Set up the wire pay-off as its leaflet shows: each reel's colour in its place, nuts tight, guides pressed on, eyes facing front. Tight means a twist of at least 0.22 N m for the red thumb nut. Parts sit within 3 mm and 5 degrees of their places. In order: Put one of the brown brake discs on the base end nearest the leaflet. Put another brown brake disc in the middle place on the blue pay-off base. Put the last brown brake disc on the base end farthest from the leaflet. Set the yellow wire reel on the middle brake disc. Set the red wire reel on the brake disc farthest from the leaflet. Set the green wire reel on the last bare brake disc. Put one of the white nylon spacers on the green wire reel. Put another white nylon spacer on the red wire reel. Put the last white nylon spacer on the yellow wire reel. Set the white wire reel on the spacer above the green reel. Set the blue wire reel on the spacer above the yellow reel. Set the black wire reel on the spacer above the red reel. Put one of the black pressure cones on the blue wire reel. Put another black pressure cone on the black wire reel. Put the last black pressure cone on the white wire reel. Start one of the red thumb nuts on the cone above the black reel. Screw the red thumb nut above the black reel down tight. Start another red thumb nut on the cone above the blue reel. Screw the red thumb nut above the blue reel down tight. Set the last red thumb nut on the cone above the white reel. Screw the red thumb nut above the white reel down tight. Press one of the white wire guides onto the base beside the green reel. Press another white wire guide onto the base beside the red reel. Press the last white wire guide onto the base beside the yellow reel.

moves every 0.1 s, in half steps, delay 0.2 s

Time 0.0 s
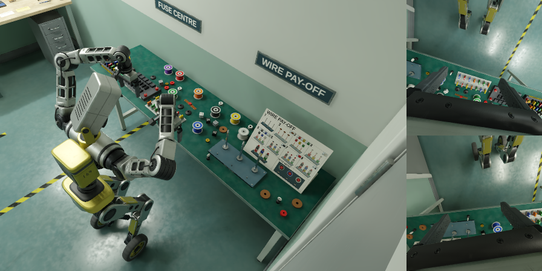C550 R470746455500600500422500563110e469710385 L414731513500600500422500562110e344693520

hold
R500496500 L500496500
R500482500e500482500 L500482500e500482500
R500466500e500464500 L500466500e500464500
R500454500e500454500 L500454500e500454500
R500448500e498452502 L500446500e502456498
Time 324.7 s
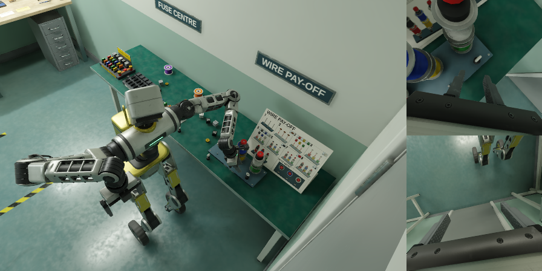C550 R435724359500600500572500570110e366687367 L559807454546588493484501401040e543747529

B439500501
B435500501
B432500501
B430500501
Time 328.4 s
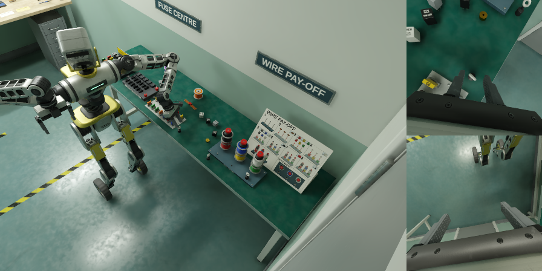C550 R352724445500600500571500571110e282687452 L474815533543588481460500408040e458751613

L500538500
L500536500
L500534500
L498530500
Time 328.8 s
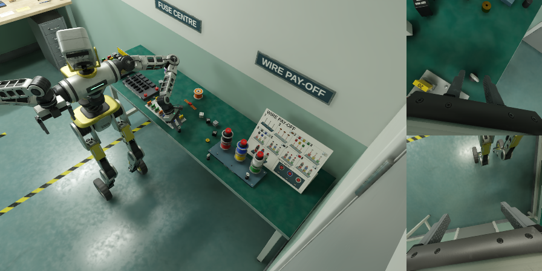C550 R352724445500600500571500571110e282687452 L474823533543588481460500408040e458755612

L500518500
hold
hold
L500498500500500500460
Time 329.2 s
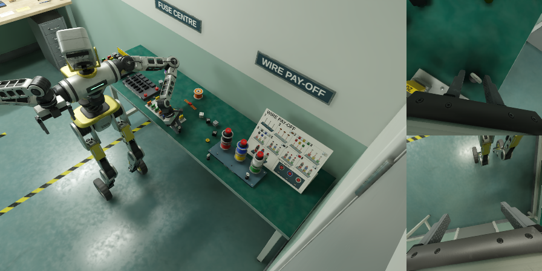C550 R352724445500600500571500571110e282687452 L474828533543588481460500408040e458756611

hold
hold
L500500500
hold
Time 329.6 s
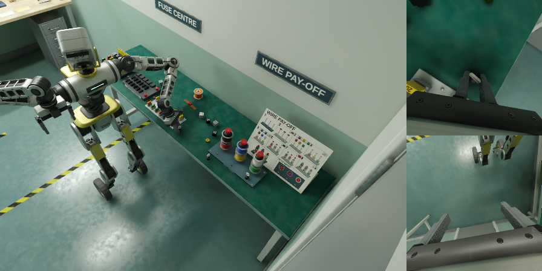C550 R352724445500600500571500571110e282687452 L474828533543588481460500408021e458756611

hold
L500472500
L502444500500498500500
L506430496500490500500
L512436493500480500500
L519458489502472500500
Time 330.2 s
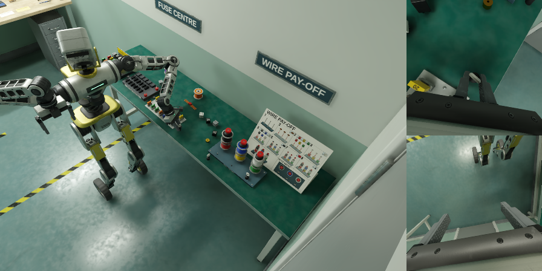C550 R352724445500600500571500571110e282687452 L474820533543588481461500408021e458753612

L521478487502466500500e516514461
L523488485500462500500
L523490485500462500500
L523490487500462500500
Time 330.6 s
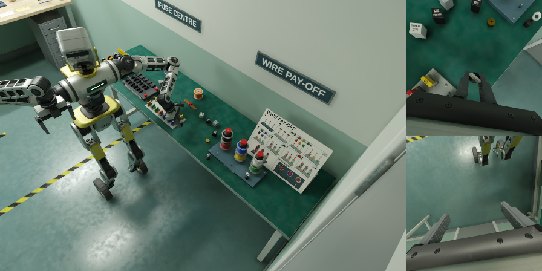C550 R352724445500600500571500571110e282687452 L478812531546588492482500402021e461755605

L523490487500462500500
L523490487500462500500
L521488487500462500500
L521488487500462500500
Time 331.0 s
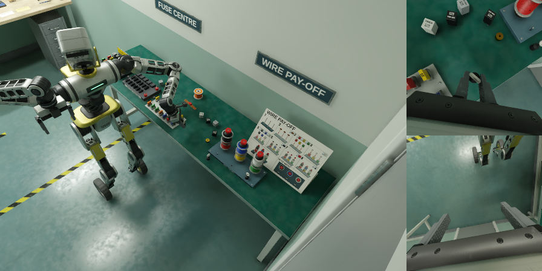C550 R352724445500600500571500571110e282687452 L483810528546588505511500401021e463760596

L519490487500464500500
L517492489500472500500e508498464
L512494493500480498500e507492476
L506496496500490498500
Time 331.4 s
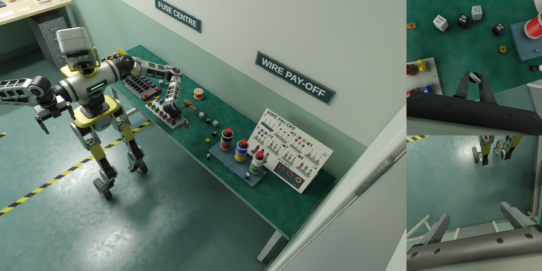C550 R352724445500600500571500571110e282687452 L487808525543589518537500407021e465761587

hold
hold
hold
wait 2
L502500500
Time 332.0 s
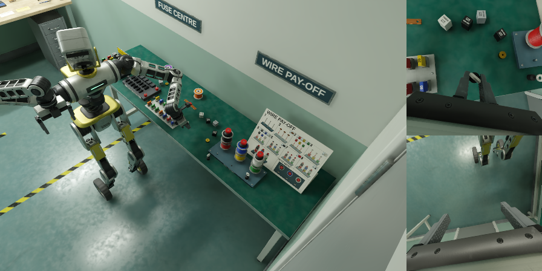C550 R352724445500600500571500571110e282687452 L489807524542588521543500410021e465761585

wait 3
B504500500
B515500500
B529500500
B543500499
B553500499
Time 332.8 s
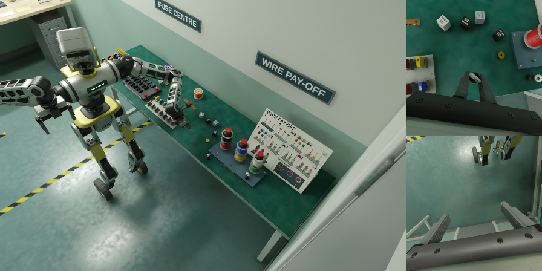C550 R354724442500600499571500571110e287687448 L491807522543588520543500410021e469760581

B558500499
B559500500
B554500500
L500500500 B545500500
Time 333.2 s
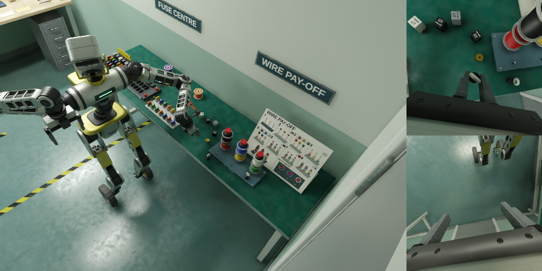C550 R371724426500600500571500571110e303687431 L508807505543588520543500410021e486761564

B532500499
B517500499
hold
hold
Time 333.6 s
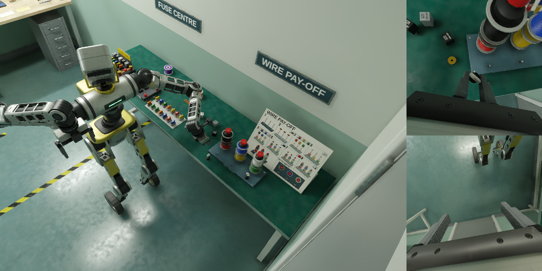C550 R383724413500600500571500570110e314687420 L521808492542588521543501410021e497761553

hold
hold
hold
hold
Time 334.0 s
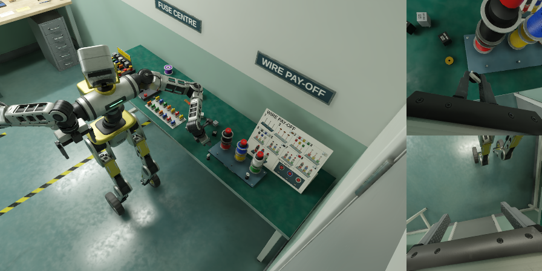C550 R383724413500600500571500570110e314687421 L520807492543588520543500410021e497761553

hold
L504504496500490500500e503496490
L510508493500480500500e505492478
L517512489500470500500e506492466
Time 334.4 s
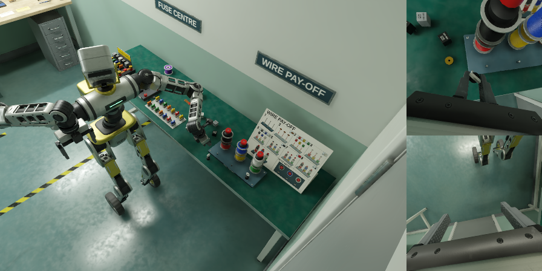C550 R383724413500600500571500570110e314687421 L521808492542588521545500411021e497760552

L519514487500464500500e506490460
L519516487500462500500e503496458
L519514487498462500500
L517516487500462500500
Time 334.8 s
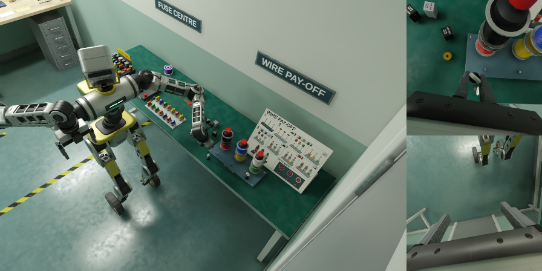C550 R383724413500600500571500570110e314688421 L525810489535588531566500425021e498759544

L519516485500462500500
L519514485500462500500
L517514485500464500500
L517514485500464498500
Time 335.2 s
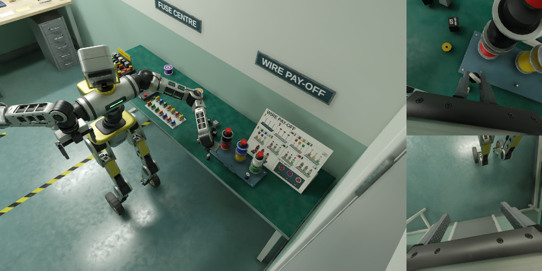C550 R383724413500600500571500570110e314687421 L529814486523588541586501450021e496761534

L517514485498464498500
L515512489498470500500
L510508493500478500500
L504504494
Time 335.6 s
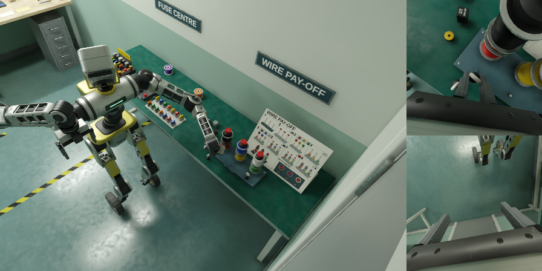C550 R383724413500600500571500570110e314687421 L532817484514588545595500470021e494761524

hold
hold
hold
hold
hold
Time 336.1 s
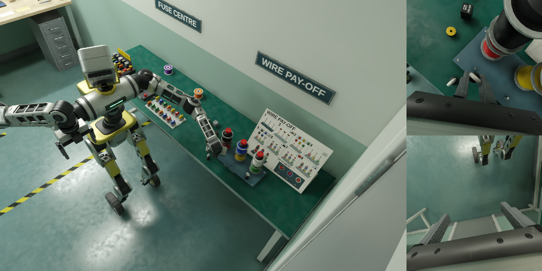C550 R383724413500600500571500570110e314687421 L533817483512588545597500474021e493761522

L500500502
hold
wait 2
L505506514
L508512529
